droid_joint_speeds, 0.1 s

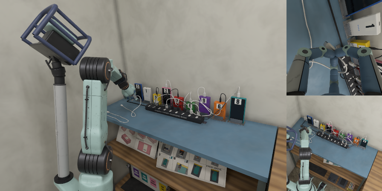R joints -35 -5 109 -35 32 102, 480 244 105, 59 17 -79, 60 -74 30, 1, tips 0 -7 131, 9 4 133, -8 4 133. Torso joints 69. Base. Camera -294 -567 527, 69 64 -34, 65 -75 -11

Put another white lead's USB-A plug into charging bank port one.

[0.16, -0.20, 0.35, -0.97, -0.21, -0.29, 1.00, 0.000, 0.000, 0.000, 0.000, 0.000, 0.000, 0.000, 0.000, 0.000, 0.000, 0.000, 0.000, 0.00]
